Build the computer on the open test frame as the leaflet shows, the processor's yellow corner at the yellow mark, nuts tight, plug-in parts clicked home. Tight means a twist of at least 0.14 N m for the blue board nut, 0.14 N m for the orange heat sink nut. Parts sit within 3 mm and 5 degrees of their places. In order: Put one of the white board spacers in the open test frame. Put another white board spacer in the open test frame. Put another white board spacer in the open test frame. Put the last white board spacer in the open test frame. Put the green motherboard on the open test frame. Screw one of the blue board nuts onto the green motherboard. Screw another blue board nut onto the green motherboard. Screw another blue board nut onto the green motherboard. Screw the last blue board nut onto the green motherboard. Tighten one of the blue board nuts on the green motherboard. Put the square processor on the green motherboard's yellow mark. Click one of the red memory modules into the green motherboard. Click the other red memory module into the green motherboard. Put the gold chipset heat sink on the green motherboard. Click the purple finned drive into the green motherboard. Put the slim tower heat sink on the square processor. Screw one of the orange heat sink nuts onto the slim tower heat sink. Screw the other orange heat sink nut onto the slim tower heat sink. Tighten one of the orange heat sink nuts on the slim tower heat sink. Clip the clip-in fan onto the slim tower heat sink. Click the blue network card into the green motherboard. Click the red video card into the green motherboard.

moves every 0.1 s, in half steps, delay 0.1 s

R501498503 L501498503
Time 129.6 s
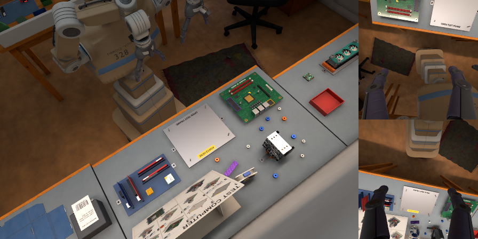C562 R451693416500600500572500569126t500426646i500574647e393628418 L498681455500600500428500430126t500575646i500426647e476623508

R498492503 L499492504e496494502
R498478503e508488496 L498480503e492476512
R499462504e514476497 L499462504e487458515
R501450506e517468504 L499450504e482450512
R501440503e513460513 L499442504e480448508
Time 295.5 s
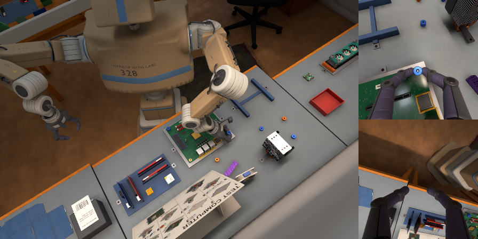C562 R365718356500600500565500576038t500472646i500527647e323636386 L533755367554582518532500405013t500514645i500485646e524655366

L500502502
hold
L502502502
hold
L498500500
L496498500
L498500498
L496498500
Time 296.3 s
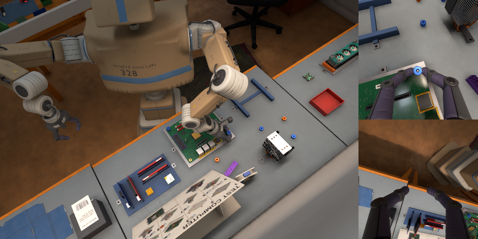C562 R365718356500600500565500576038t500472646i500527647e323636386 L533755367554582518532500405013t500514645i500485646e524655366

L496496502
L498498502
L498500504
L500502504
hold
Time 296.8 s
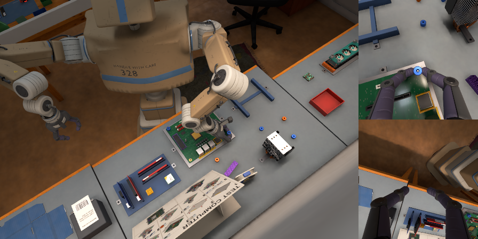C562 R365718356500600500565500576038t500472646i500527647e323636386 L533755367554582518532500405013t500514645i500485646e524654366

L498502502
L496502502
L494500504
L498498504
L502500504
hold
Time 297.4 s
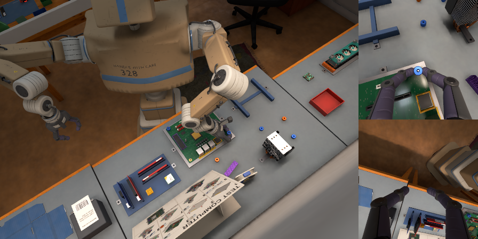C562 R365718356500600500565500576038t500472646i500527647e323636387 L533755367554582518532500405013t500515645i500486646e524655366

L500502502
L500504502
L500502504
L498500506
L500500504
hold
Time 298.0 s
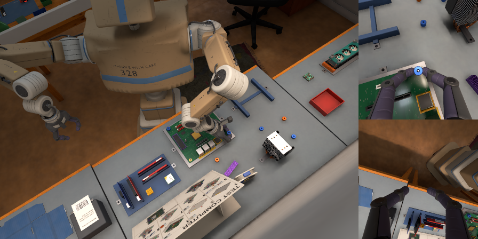C562 R365718355500600500565500576038t500472646i500527647e323636387 L533755367554582518532500405013t500515645i500486646e524655366

L500502502
hold
L500504502
L500502504
L500500506
L500500504
hold
L502502504
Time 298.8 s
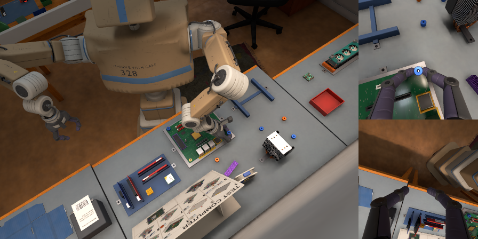C562 R365718356500600500565500576038t500472646i500527647e323636387 L533755367554582518532500405013t500515645i500486646e524655366

L502504504
hold
L502502506
L502500506
L502500504t500484493i500522491
hold
L502502504
L502504504
hold
L506502506
L508500507
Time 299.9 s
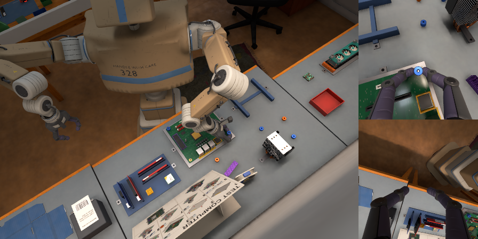C562 R365718356500600500565500576038t500472646i500527647e323636387 L533755367554582518532500405013t500515645i500486646e524655366

L506500506
L508498505
hold
L506500504
L504502502
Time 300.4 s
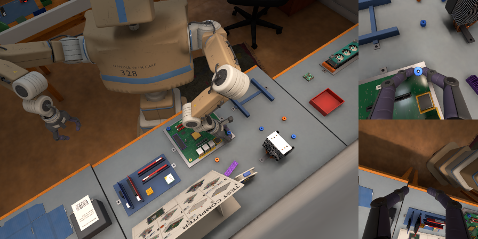C562 R365718356500600500565500576038t500472646i500527647e323636387 L533755367553583518531500405013t500515645i500486646e525654366

hold
L504502502
L504502504
L508500503
L506498500
L504500500
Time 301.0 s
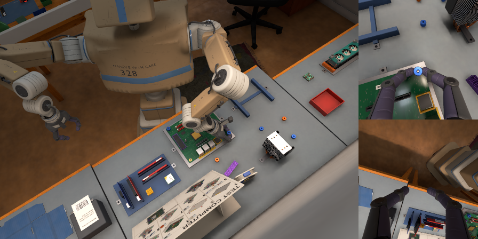C562 R365718356500600500565500576038t500472646i500527647e323636386 L533755367553583518532500405013t500514645i500485646e525655366

L502502502
hold
L504504502i500524489
hold
L506500500
L504500500
L502500500
L502502502
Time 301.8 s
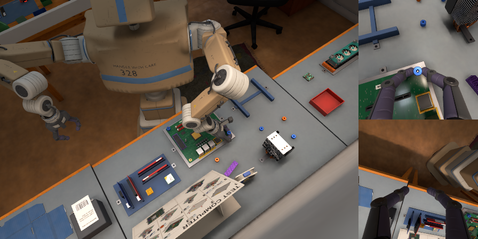C562 R365718356500600500565500576038t500472646i500527647e323636386 L533755367554582518532500405013t500514645i500485646e525655366

hold
L502504502
L502502500
L504500498
L504500500
L502500502
L502502502
hold
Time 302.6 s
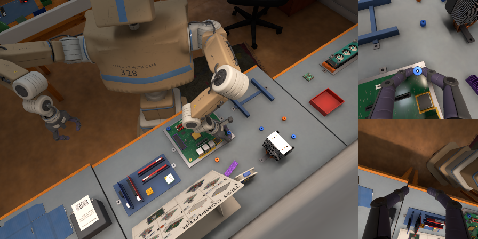C562 R365718356500600500565500576038t500472646i500527647e323636386 L533755367554582518532500405013t500514645i500485646e525655366

L502504502
L502502500
L502500498
L502500500
hold
L502502502
hold
L502504502
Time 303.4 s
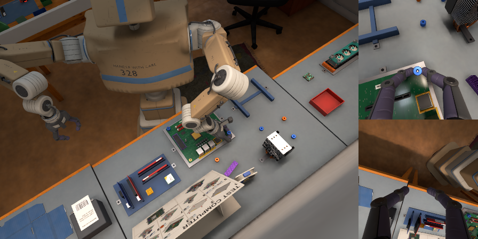C562 R365718356500600500565500576038t500472646i500527647e323636386 L533755367554582518532500405013t500514645i500485646e525655366

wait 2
L502498502t500490496i500517493
Lt500497499i500505499
Lt500501500i500499500
Lt500503500i500497500
hold
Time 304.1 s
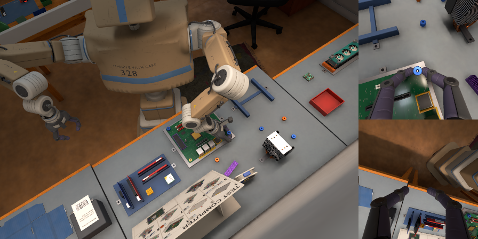C562 R365718356500600500565500576038t500472646i500527647e323636386 L533755367554582518532500405016t500515645i500483647e525655366

hold
L502500502500500502500
L504500504495500514500
L506500504490500525500
L508498505490500531500
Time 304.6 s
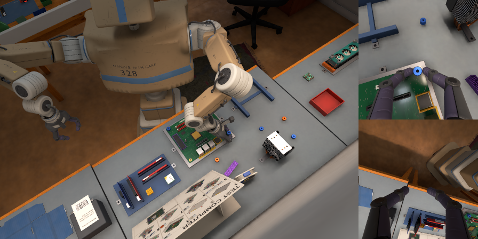C562 R365718356500600500565499576038t500472646i500527647e323636387 L533756367549586516532500405019t500517645i500482646e528654367

L510498505490500533500e595490541
L510498505490500533500e603506549
L512496505490500531500e608512560
L514496507488500531500i500498501e603522569
L516496507488500531500e595526577
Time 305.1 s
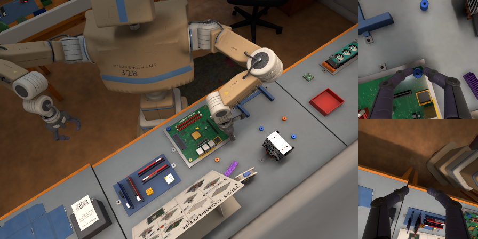C562 R365718356500600500565499576038t500472646i500527647e323636387 L535755367521597508532500405019t500517645i500482646e553652379

L515496509488500531500e588534584
L513496511490500527500e571538579
L504496524495500518500t500501501e548530559
L492498530t500502501e516516523
L479496511t500502501e491502487
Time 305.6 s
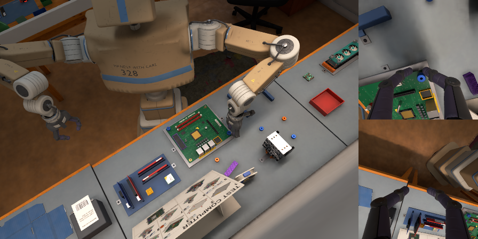C562 R365718356500600500565500576038t500472646i500527647e323636387 L537755371499600500532500405021t500518645i500481647e574660399

L470496492t500501500
L459498491
L460498493
L484496471t500492498
L512496449t500492498
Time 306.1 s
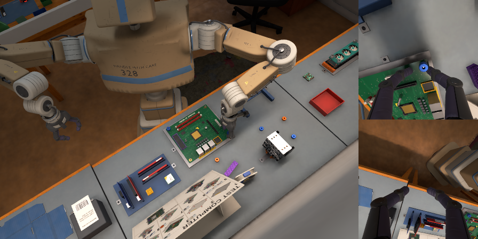C562 R365718355500600500565500576038t500472646i500527647e323635386 L530755369500600500531500405026t500523647i500481647e571660394

L526498470t500497499
L530500502t500501500
L539500513i500504499
L537500513i500508498
L514498535i500511497
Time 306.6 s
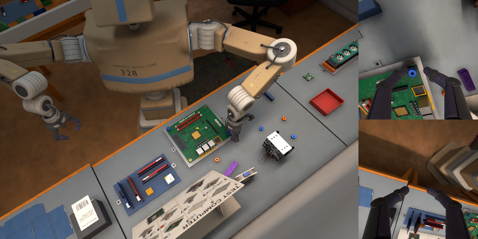C562 R365718356500600500565500576038t500472646i500527647e323636386 L537755365499600500532500405030t500519646i500473648e572660395

L486498555i500511497
L474496534i500503499
L468496502i500499501
L461498491i500497501
L461498491t500495499e472490464
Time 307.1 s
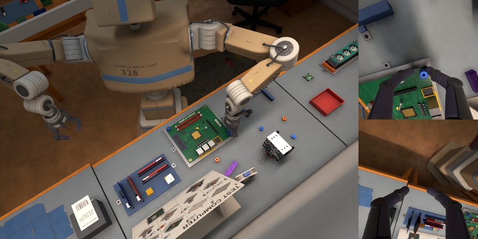C562 R366717356500600500565500576038t500472646i500527647e323635386 L534755370500600499532499405027t500526647i500482646e573661398

L484498469t500492498
L511496451t500492498
L526496470t500497500
L530498502t500501500
L539500513t500502501i500504499
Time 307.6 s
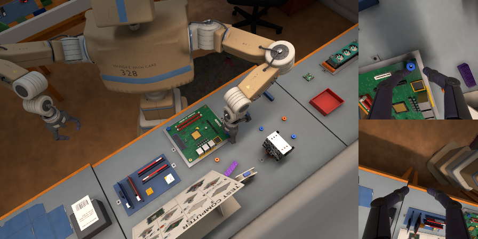C562 R365718356500600500565500576038t500472646i500527647e323636387 L533755363499600500532500405027t500518646i500475648e570660392

L539500513i500508498
L516498535i500511498
L486498555i500510498
L472498534i500503500
L470498500i500499500
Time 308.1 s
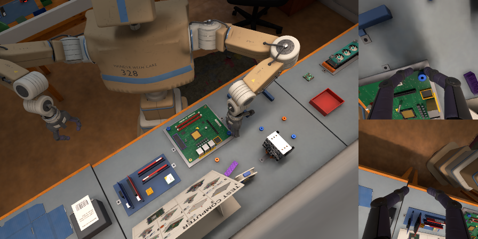C562 R365718356500600500565500576038t500472646i500527647e323636386 L536755371500600500532500405022t500521646i500483646e575661399

L461498491t500498499
L461498491t500495498
L484496471t500492498e478490472
L511496451t500492498
L526498470t500498500
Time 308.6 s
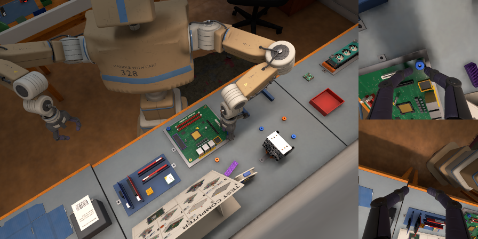C562 R365718356500600500565500576038t500472646i500527647e323636387 L531755366500600500532500405022t500520646i500481646e570660393

L530498502t500501500
L539498513
L541500513i500507499
L516500535i500511498
L486498555i500510498
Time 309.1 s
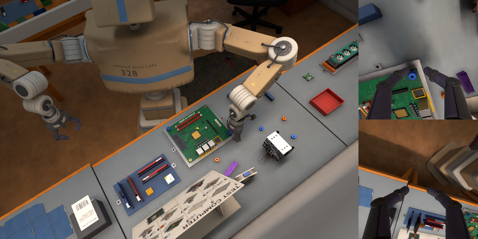C562 R365718356500600500565500576038t500472646i500527647e323636387 L538755365499600500532500405026t500520646i500477647e573660397

L474498534i500503499
L470498502i500499500
L461498491
L461498491
L484496469t500492499
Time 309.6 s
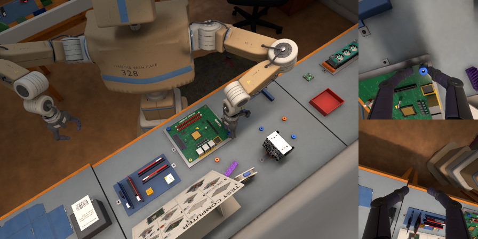C562 R365718355500600500565500576038t500472646i500527647e323636387 L532755369500600499532500405028t500526647i500481646e572660396

L511496451t500492498e483490481
L526498470t500498499e500494500
L530498500t500501500
L539500513
L542500507i500508499
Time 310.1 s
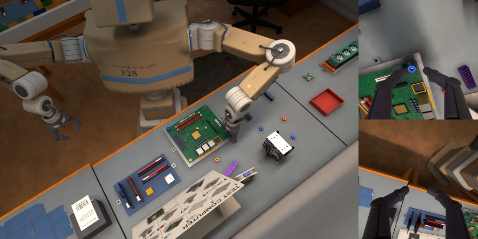C562 R365718356500600500565500576038t500472646i500527647e323636387 L534755364499600500532500405030t500519645i500473648e570659394

L528498500i500511498
Li500512497
Li500508498
hold
L495496510
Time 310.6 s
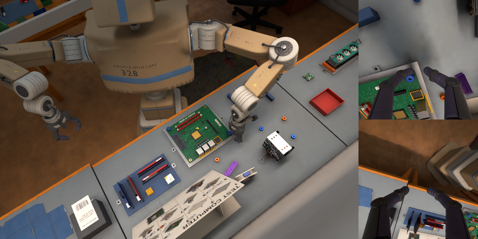C562 R365718355500600500565500576038t500472646i500527647e323636386 L539755364500600500531500405020t500520646i500483646e573660397

L485498537i500502499
L476498556i500500499
L472498534i500497500
L470498502i500496501
L463498491i500496502
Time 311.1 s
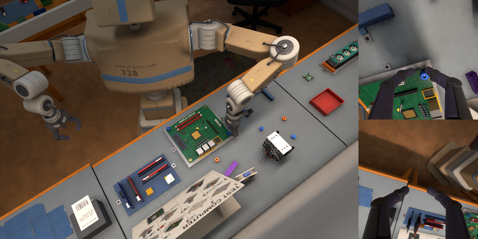C562 R365717356500600500565500576038t500472646i500527647e323636387 L535755371500600499532499405023t500524647i500484645e574661399

L463498491t500494499
L484496469t500492498
L511496451t500492498i500499500e483490481
L526498470t500497499e500494500
L530498502t500501500
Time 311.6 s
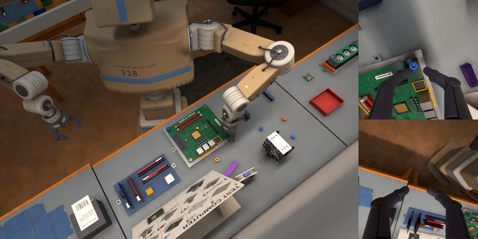C562 R365718356500600500565500576038t500472646i500527647e323636387 L532755363499600500532500405023t500518645i500479647e569659392

L539500513
L541500515i500508498
L516500535i500511498
L488500553i500510498
L472498534i500502500
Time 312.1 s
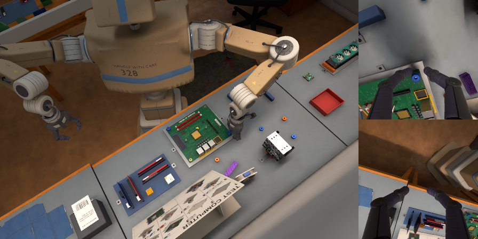C562 R365718355500600500565500576038t500472646i500527647e323636386 L538755369499600500532500405022t500520646i500481646e574660398

L468496502i500499500
L460496493t500498500
L462498493t500494499
L486496469t500492498i500499500
L512496449t500492498
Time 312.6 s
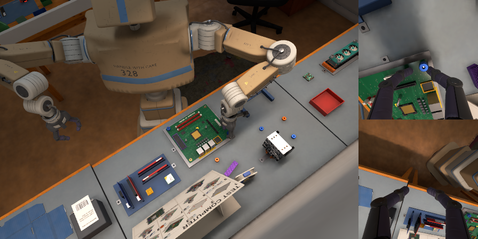C562 R365718355500600500565500576038t500472646i500527647e323636386 L530755368500600500532500405026t500524647i500481646e571660394

L526498472t500497499e498492500
L530498504t500501500e511496517
L539498513
L539500513i500508499
L516500535i500511498
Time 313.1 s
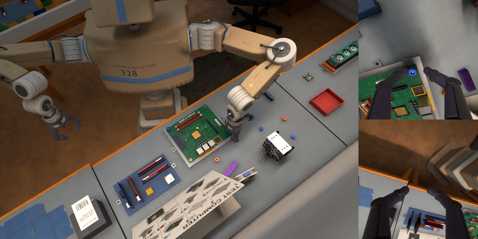C562 R365718356500600500565500576038t500472646i500527647e323636387 L537755365499600500532500405030t500520646i500473648e572660395

L486500553i500510498
L472498534i500504499
L470496502i500499500
L461496491
L461498491t500494499
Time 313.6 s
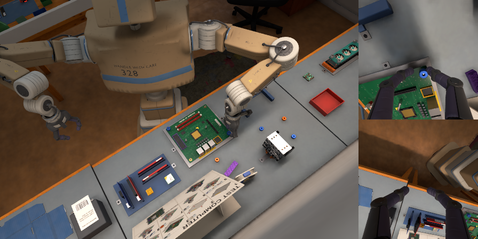C562 R366718356500600500565500576038t500472646i500527647e323636387 L534755370500600499532499405027t500526647i500483646e573660397

L484498469t500492499
L511496451t500492499i500499501
L526498470t500493498i500508498
L530498502t500501500i500499500
L541498513i500502499e518496525
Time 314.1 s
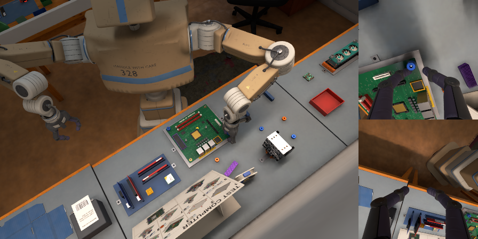C562 R365718356500600500565500576038t500472646i500527647e323636387 L532755363499600500532500405022t500516645i500478647e570660392

L543500513
L518500535i500509498
L488500555i500510498
L474498532i500504499
L468496500i500501500
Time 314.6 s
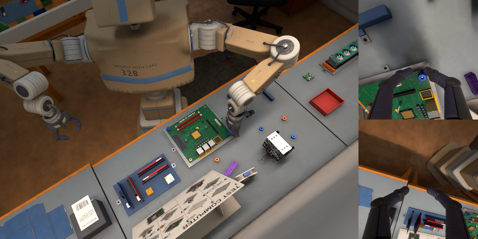C562 R365718356500600500565500576038t500472646i500527647e323636386 L536756371500600500532500405022t500520646i500482646e574660399

L461496491i500498501
L461498491t500495499
L484498471t500492498
L511498451t500492498
L526498470t500497499
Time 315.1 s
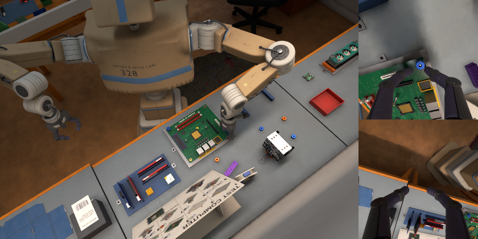C562 R365718356500600500565500576038t500472646i500527647e323636386 L531755365500600500532500405023t500520646i500481647e570660393

L530498502t500501500
L539500513i500503499
L541500515i500507498
L518502535i500510497e514496523
L490500553i500510497e507498515
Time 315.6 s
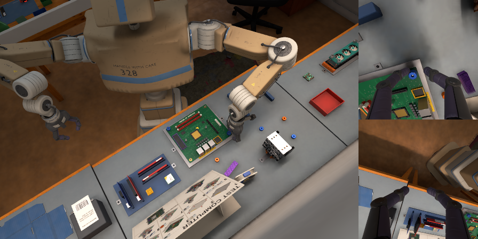C562 R365718356500600500565500576038t500472646i500527647e323636387 L538755366499600500532500405026t500520646i500477647e573661397

L472498534i500504499
L468496502i500500501
L462498493i500498501
L461498491t500494499i500498501
L482496469t500492498i500498501
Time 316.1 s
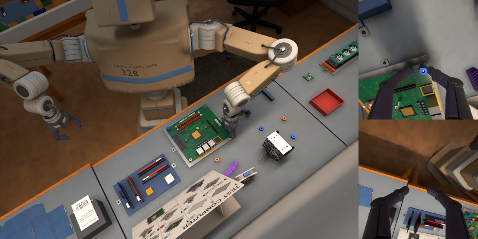C562 R365718355500600500565500576038t500472646i500527647e323635386 L532756369500600499532500405028t500526647i500482646e572660395

L511496451t500492498
L526498470t500497499
L530500502t500501500
L539500513
L545500509i500506499
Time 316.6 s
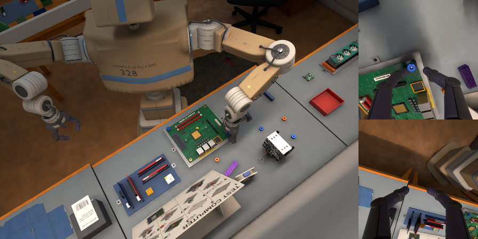C562 R365718356501600500565499576038t500472646i500527647e323635386 L534755364499600500532500405029t500519645i500474648e570660393

L532502500i500511498
Li500512497
Li500509498
hold
L498498506i500505499
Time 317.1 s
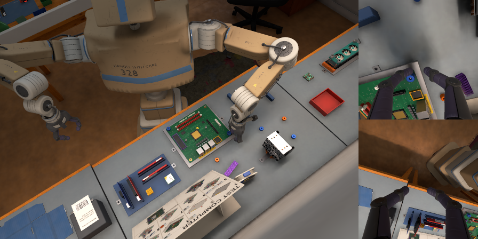C562 R365718356500600500565500576038t500472646i500527647e323635386 L539756364499600500531500405022t500520646i500482646e573661397

L493496520
L486496529i500502500
L477498518i500499500
L472500502i500497501e482492475
L480498497i500496501
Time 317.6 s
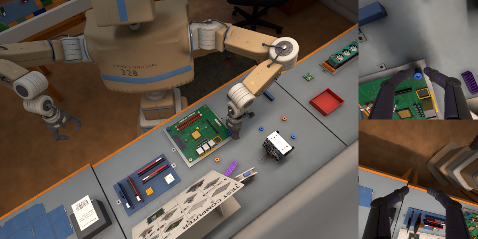C562 R365718356500600500565500576038t500472646i500527647e323635386 L536756368500600500531500405018t500520646i500485645e573661398

Li500496501
Li500496501
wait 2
Li500498501
Lt500496501i500503501
Li500504500
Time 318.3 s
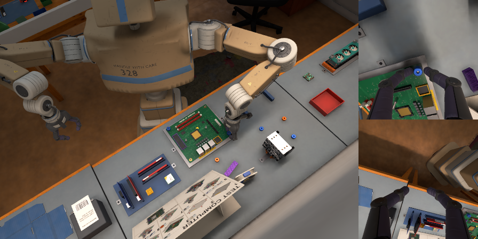C562 R365718356500600500565500576038t500472646i500527647e323635386 L534756367500600500531500405022t500520646i500481646e572660395

Lt500496500i500505500
L500500500t500500499i500505500
Lt500491497i500511496
Lt500478490i500530485
Lt500467481i500543470
Lt500466479i500546466
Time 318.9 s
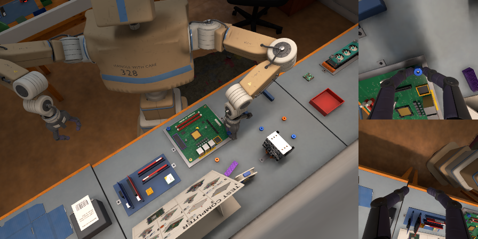C562 R365718356500600500565500576038t500472646i500527647e323636386 L534756367499600500531500405014t500515646i500485646e572660395

hold
Lt500468480
hold
hold
L500498502500514500500
L500498502500530500500
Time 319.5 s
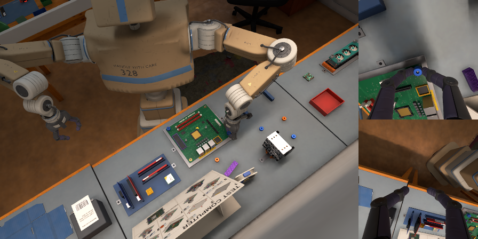C562 R365718356500600500565500576038t500472646i500527647e323635386 L534756367499600500530500405012t500514645i500485646e572660395

L500498502498538500500
L500498502498538500500
L500498502500538500500
L500498502500538500500
L500498502500540500500
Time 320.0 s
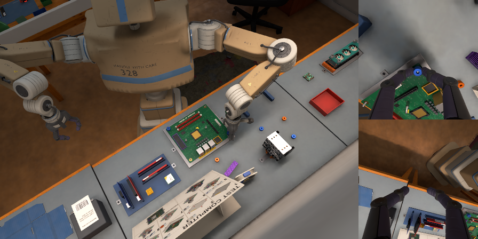C562 R365718356500600500565500576038t500472646i500527647e323635386 L534756367499600500497500400011t500513645i500485645e572660395

L500498504498540500500
L500498504498538500500
L500498502500538500500
L500498502500538498500
L500498504500538500500
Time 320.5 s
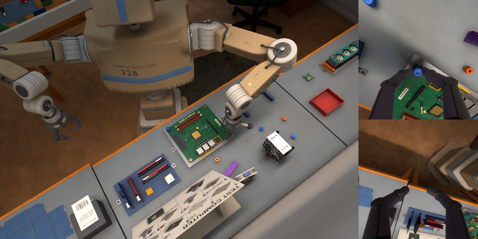C562 R365718356500600500565500576038t500472646i500527647e323635386 L534756367499600500463500407011t500513645i500485645e572660395

L500498504500540500500
L500498504500540500500
L500498504500538500500
L500498504500538500500
L500498504500538500500
